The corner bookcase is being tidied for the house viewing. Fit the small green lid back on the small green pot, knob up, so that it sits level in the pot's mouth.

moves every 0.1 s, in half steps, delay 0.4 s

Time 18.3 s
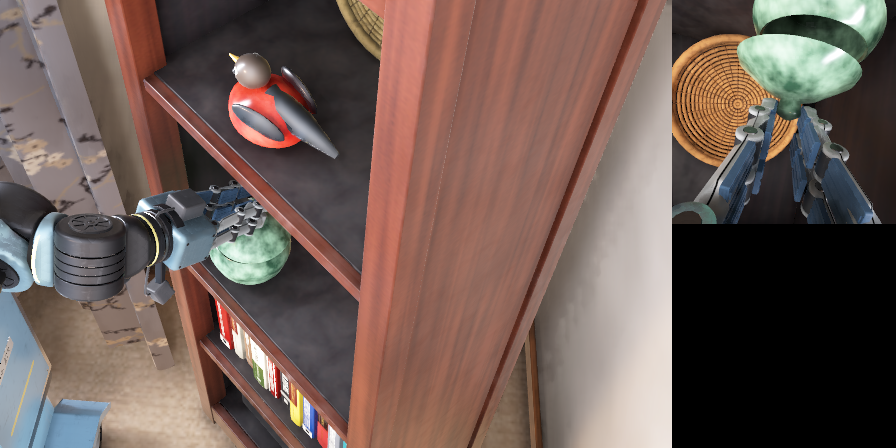C555 R475738427562547563429500571021

R499512498
R499510498
hold
hold
hold
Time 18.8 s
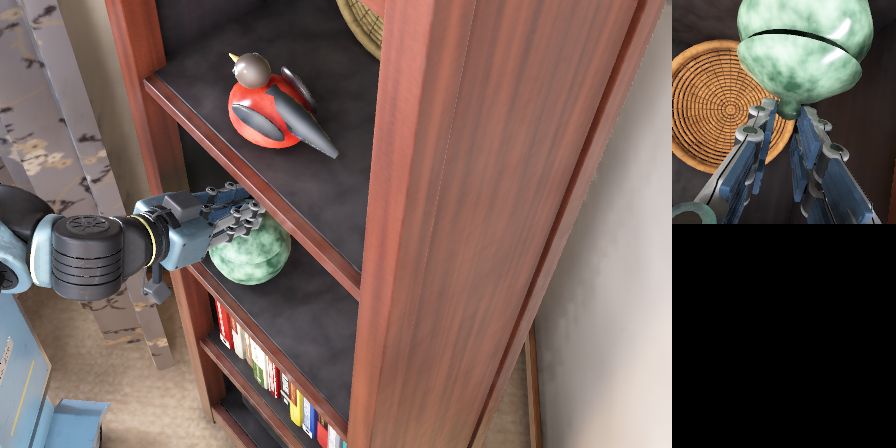C555 R474742428562547563429500571021

R499500498500500500523
hold
hold
hold
R497498495
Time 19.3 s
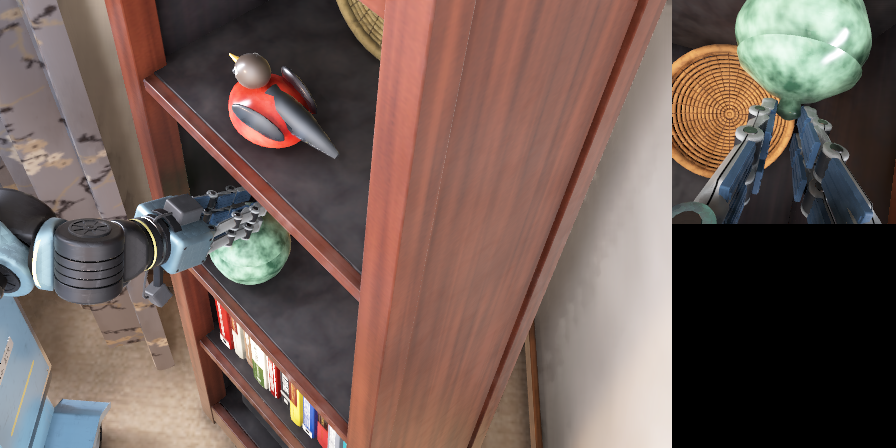C555 R474743428562547562429500571021

R491496488
R482492478
R471488469
R459486455500500500516
R448484444
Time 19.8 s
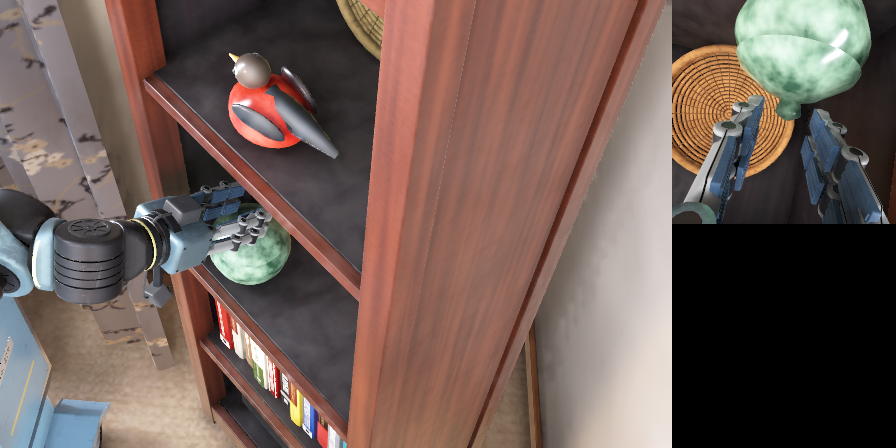C555 R473743427562547562429500571044

R442484439
R443484441
R451488447
R459492457
R471494469
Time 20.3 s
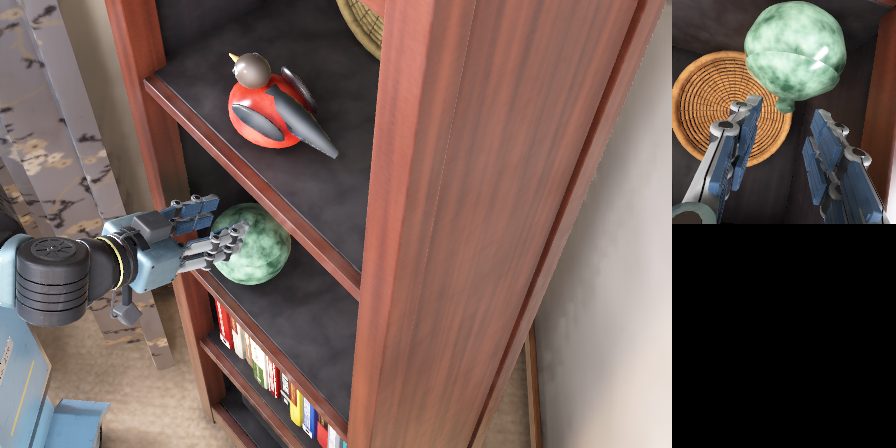C555 R464740418562547563429500571055

R480496479
R489498489
hold
hold
hold
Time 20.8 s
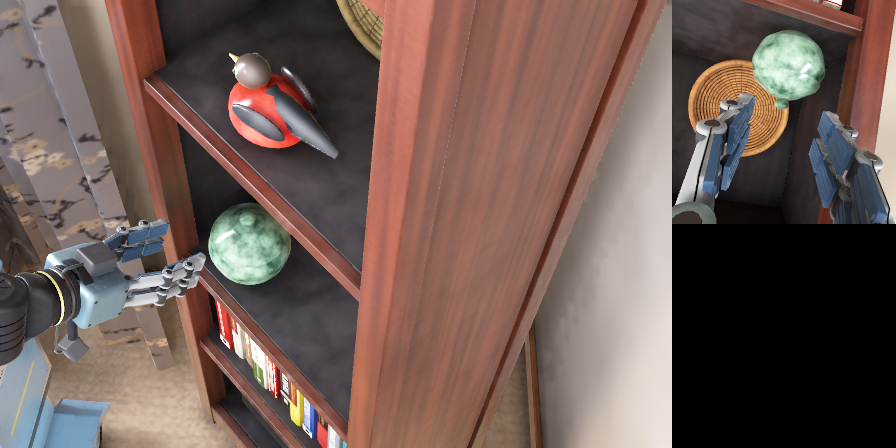C555 R452737405562547563429500571060

hold
hold
hold
hold
hold
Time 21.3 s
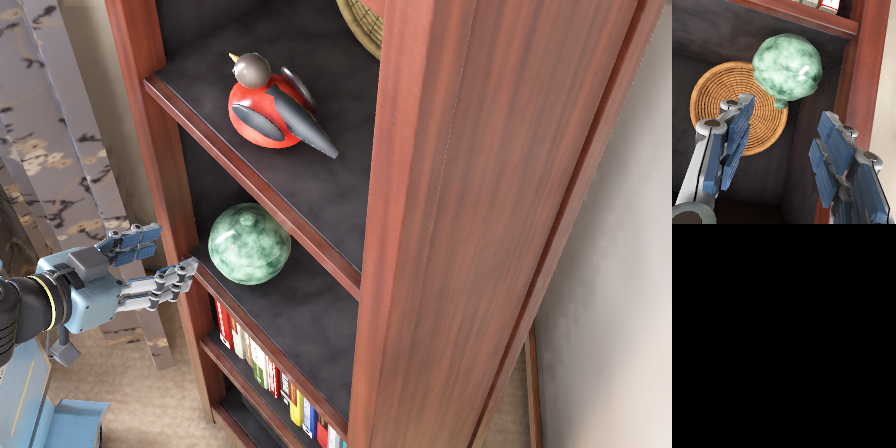C555 R450737404562547563429500571060

hold
hold
hold
hold
hold
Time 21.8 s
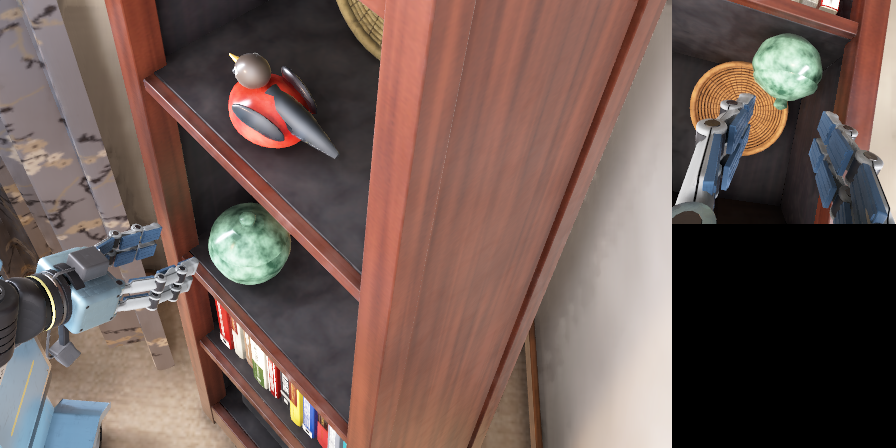C555 R450737404562547563429500571060

done
